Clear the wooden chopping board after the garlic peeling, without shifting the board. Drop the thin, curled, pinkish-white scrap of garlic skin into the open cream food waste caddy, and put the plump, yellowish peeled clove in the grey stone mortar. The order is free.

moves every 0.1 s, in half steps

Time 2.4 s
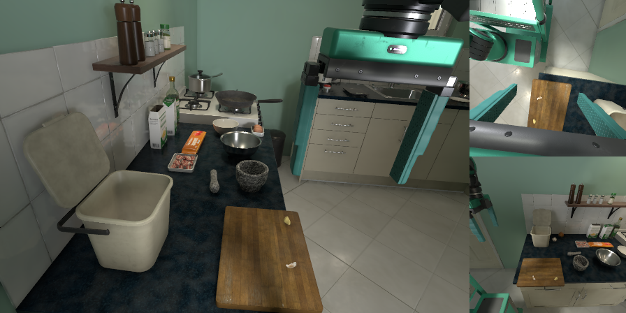C527 R542545329500600500400500504128e635505298

R500498498
R501506506
R501520520500498500460
R505540539500496500460
R506558559500494500460
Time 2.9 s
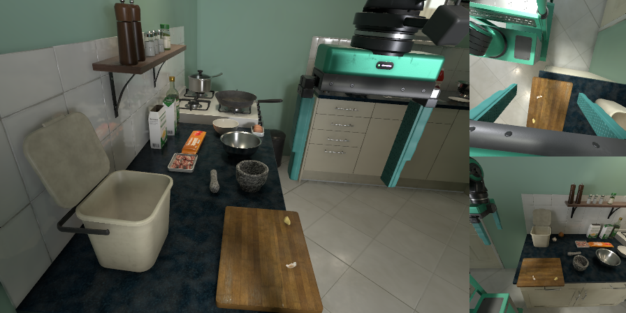C527 R543552336500600499400500502128e636505298

R509568570502494500500
R509572572502492500460
R511574574502492500460
R509576574502492500460
R511578572502490500485
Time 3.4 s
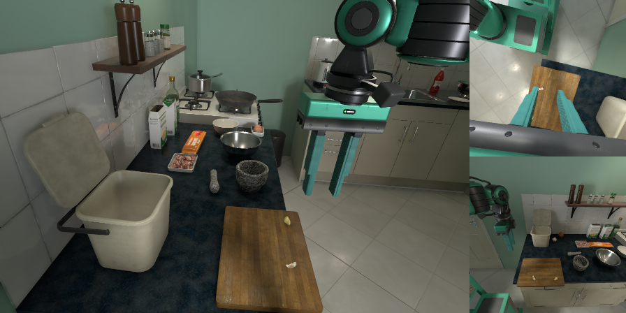C527 R545569353500600500400500496039e634505300

R511578574500490500500
R509578572500490500500
R511580574502490500500
R511578572502488500500
R511574574502488500500
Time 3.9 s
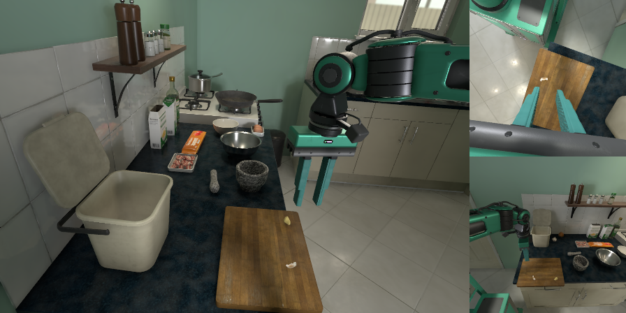C527 R548591373500600499401500486035e627505306

R511574574502490500500
R511574574502490500500
R510576576502490500500
R508572576502490500500
R510572578502492500500
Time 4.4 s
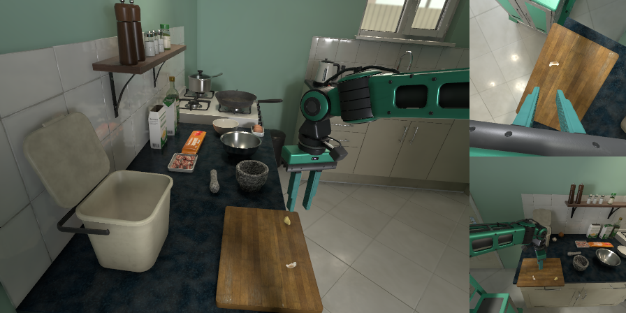C527 R551612396500600500403500476035e616507317

R510574580502492500500
R512572578502492500500
R512570578502492500500
R511568574
R510562566500498500500
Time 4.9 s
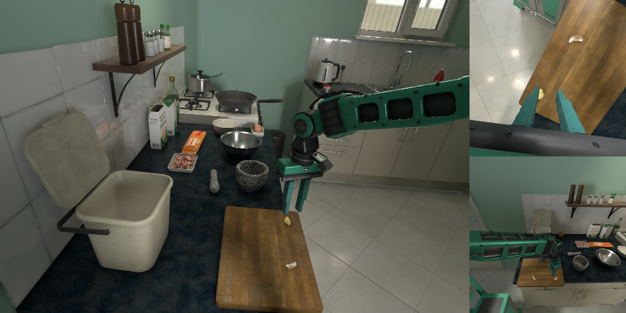C527 R555632416500600500405500470035e604513334

R506552547
R503538527
R500522512
hold
hold
hold
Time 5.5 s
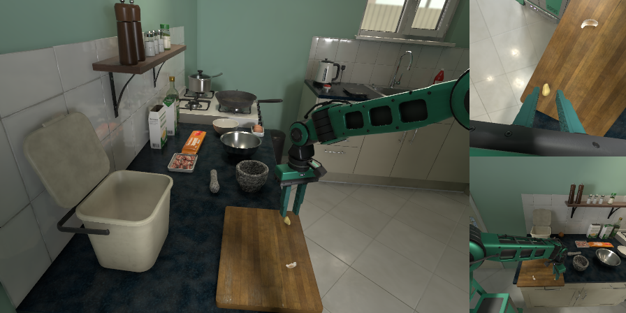C527 R555639422500600500405500470035e600517341

hold
hold
R499496494
hold
hold
hold
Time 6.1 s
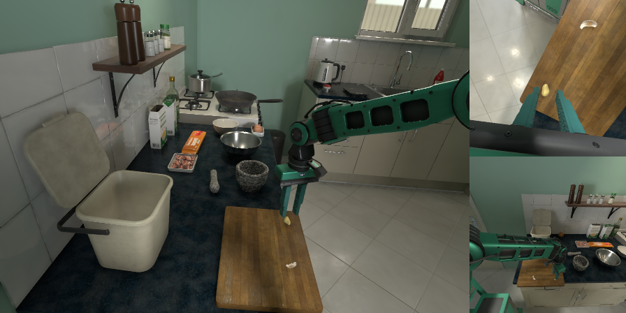C527 R555639422500600500405500470035e600516341

R502512500502500500497
R503526504502500500496
R503538504
R501540504
R500530502500500502497
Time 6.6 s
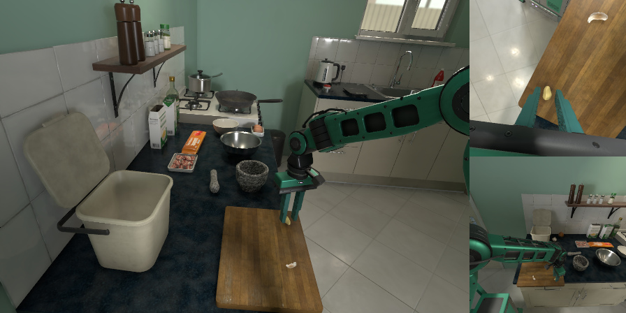C527 R556647423500600500405500470028e598518344

R500520500
R500510498500500500497
R499504496
R498500498502500500497
hold
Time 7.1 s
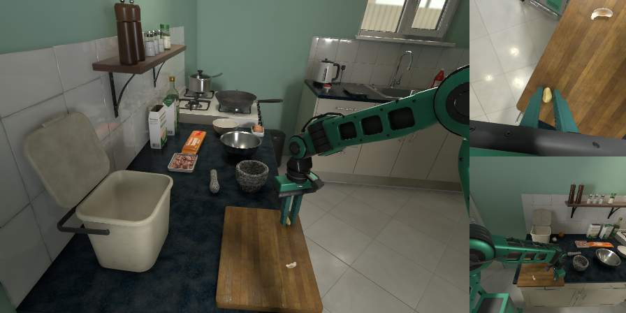C527 R556649423500600500405500470022e597519346

R500498498500500500497
hold
R500498498500500500497
hold
R499498496500500500497
